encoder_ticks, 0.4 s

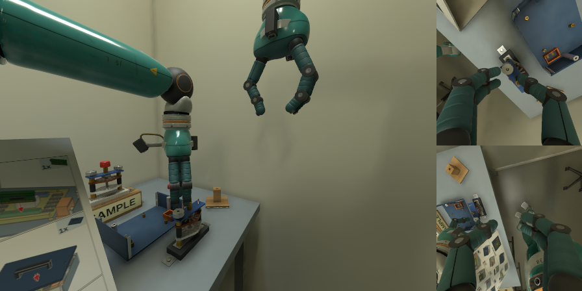R joints 106 70 -67 103 -68 102 26, 423 -206 321, 0 1 -100, -83 -55 0, 39, tips 0 -29 146, 12 28 146, -12 28 147. L joints 102 22 -82 64 -83 84 64, 521 -37 132, 0 -1 -100, 100 3 0, 27, tips 0 23 145, 12 -22 147, -12 -22 147. Torso joints 480. Base. Camera 196 -27 277, 95 -29 -11, -29 -96 0
3257,2847,1281,3224,1274,3205,2348,39,0,-29,146,12,28,146,-12,28,147,3209,2299,1117,2774,1107,2999,2774,27,0,23,145,12,-22,147,-12,-22,147,480,0,0,2048

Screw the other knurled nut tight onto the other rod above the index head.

3257,2847,1281,3224,1274,3204,2348,39,0,-29,146,12,28,146,-12,27,147,3251,2313,1140,2770,1135,3044,2745,38,0,28,145,12,-27,147,-12,-27,147,480,0,0,2048
